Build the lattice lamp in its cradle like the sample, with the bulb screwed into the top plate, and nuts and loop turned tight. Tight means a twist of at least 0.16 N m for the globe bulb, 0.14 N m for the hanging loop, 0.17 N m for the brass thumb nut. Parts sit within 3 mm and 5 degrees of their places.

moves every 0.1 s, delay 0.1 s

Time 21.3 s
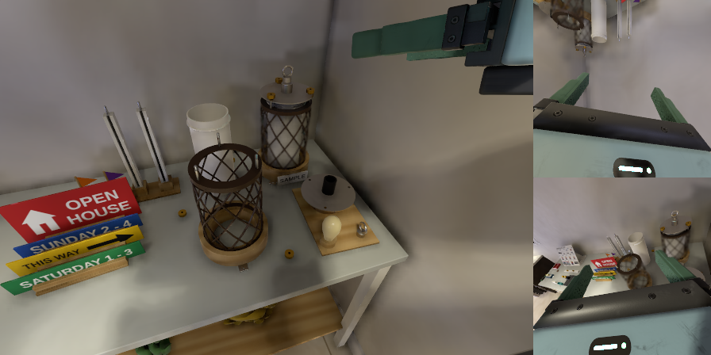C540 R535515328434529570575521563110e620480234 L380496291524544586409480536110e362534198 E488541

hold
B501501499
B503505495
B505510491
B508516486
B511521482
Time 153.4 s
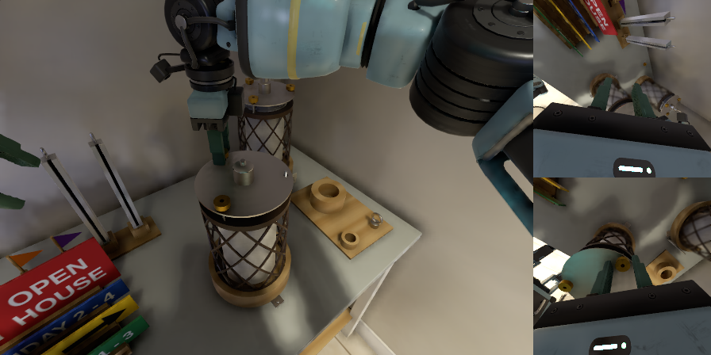C540 R484567351500600500497500600034e552517314 L437544307497587550506451587037e373516245 E488541

R499500500500445500500
R500500500500446500500
R500500500500446500500
R500500500499445500500e500502500
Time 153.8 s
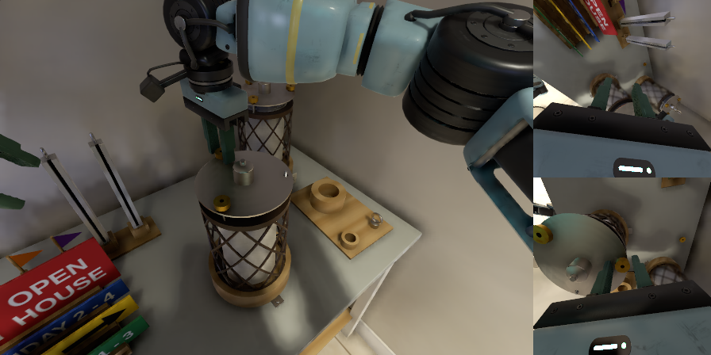C540 R484567351500600500425500566034e552520315 L437544307497587550506451587037e373516245 E488541

R500500500499445500500
R500500500500445501500
R500500500500445501500
R500501500500447500500
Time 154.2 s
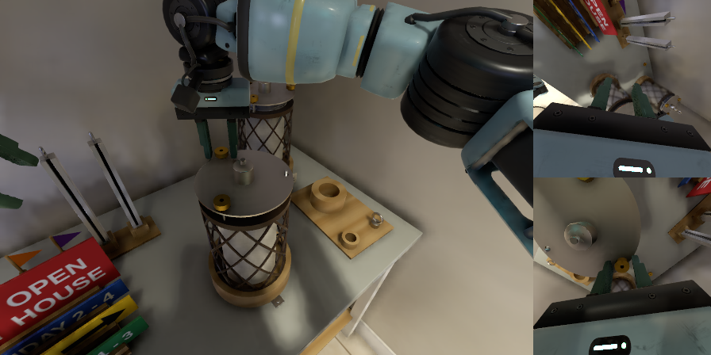C540 R484566351500600500401500488034e552521315 L437543307497587550506451587037e373515245 E488541

R500500500500457500500
R500500500500473500480
R500500500500506500500
R500500500500538500500
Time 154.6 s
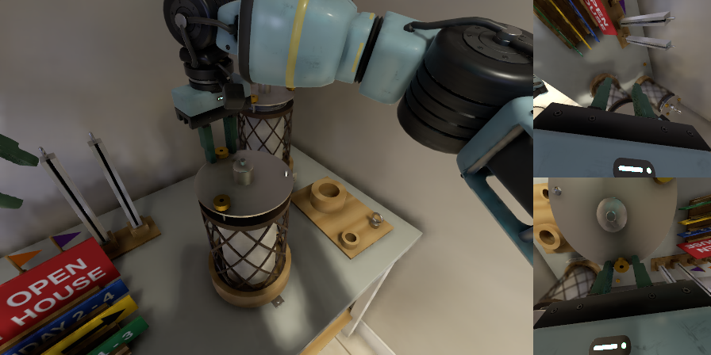C540 R484567351500600500427500432028e552523316 L437543307497587550506451587037e373515245 E488541

R500500499500553499500e499494498
R500500500500555499500
R500500500500555500500
R500500500500555500500
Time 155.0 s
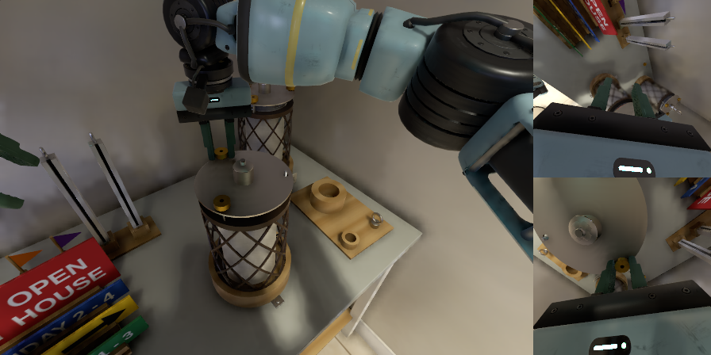C540 R484567351500600500400500493024e552521315 L437543307497587550506451587037e373516245 E488541

R501501500500555500500e502492498
R501501500500555500500
R501501500500555499500
R501501499500555499500
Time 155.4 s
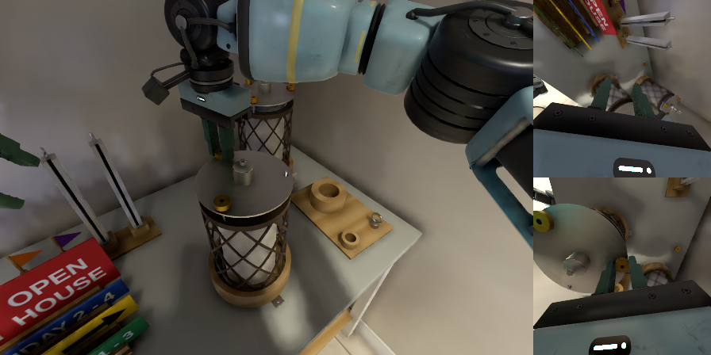C540 R484567351499600500428500569024e552519315 L437544307497587550506451587037e373516245 E488541

R501501499500555499500
R501501499500555499500
R501501499500555499500
R501501499500555499500
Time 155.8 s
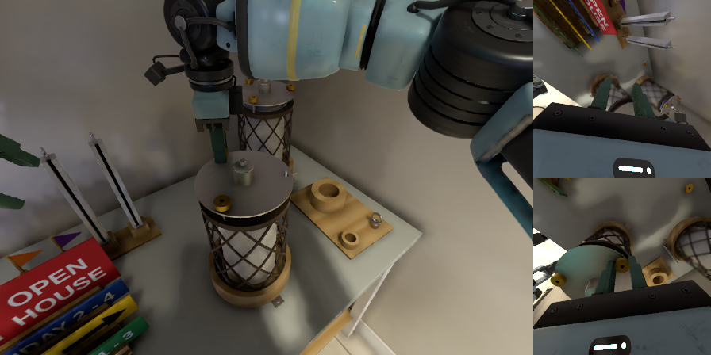C540 R484567351500600500503500600024e552517314 L437544307497587550506451587037e373516245 E488541

R501501499500555499500e499492496
R501501498500555499500
R501501498500554499500
R501501498500554499500
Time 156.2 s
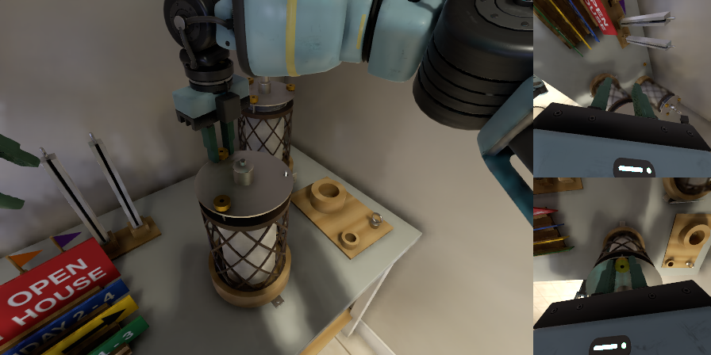C540 R484567351500600501576500565024e551514313 L437544307497587550506451587037e373516245 E488541

R501501498499555499500e497491495
R501501498499555499500
R501501498500555499500
R501501498500555499500
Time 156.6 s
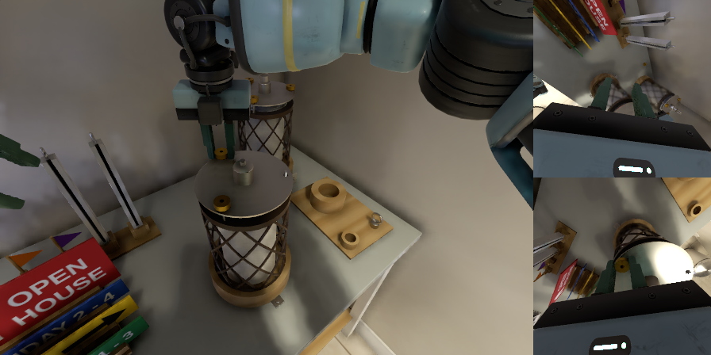C540 R484567351500600500599500488024e550510311 L437544307497587550506451587037e373516245 E488541

R501501498500554499500
R501501498499554499500
R500501498499555499500
R500501498500553499500
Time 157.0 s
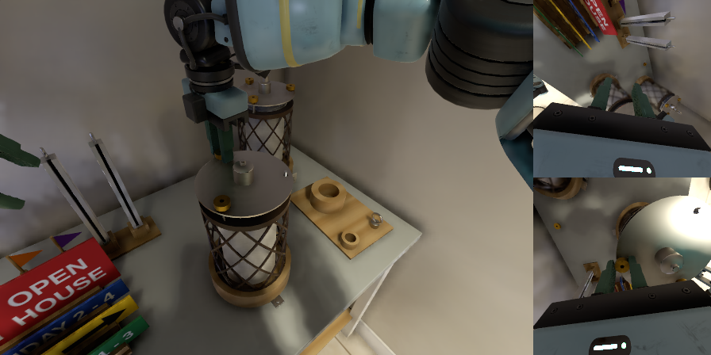C540 R484567351500600501558501418024e549507309 L437544307497587550506451587037e373516245 E488541

R500501498500543499500
R500501499499531500500e496494495
R500501499499517500500
hold
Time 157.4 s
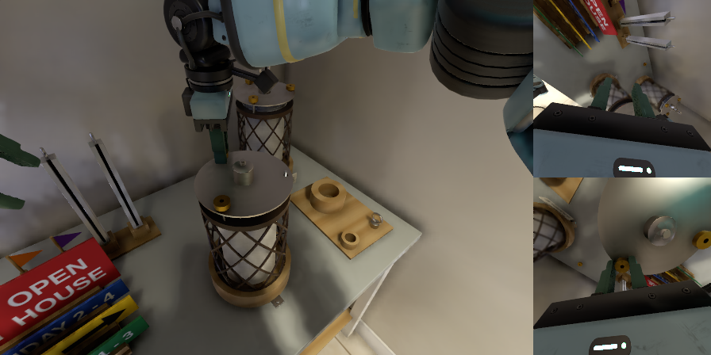C540 R484567351500600500496500400024e547504307 L437544307497587550506451587037e373516245 E488541

hold
hold
R500501499500477500510
R500501499500454500500
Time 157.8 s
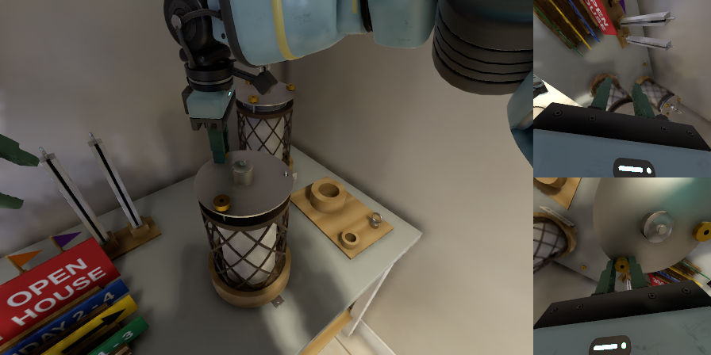C540 R484567351500600500496500400024e547504307 L437543307497587550506451587037e373515245 E488541

R500501499499446500500
R501500500500445500500
R500500500500446501500
R500499500500445500500
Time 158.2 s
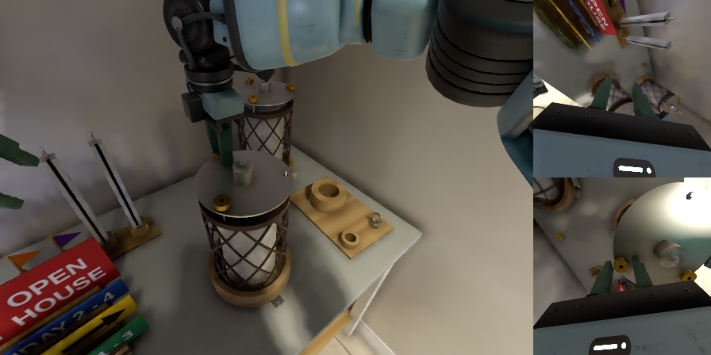C540 R484567351500600500570500428034e549508310 L437543307497587550506451587037e373515245 E488541

R500500501500446500500
R500500500500446500500e502505503
R500500500499446501500
R500499500500445501500
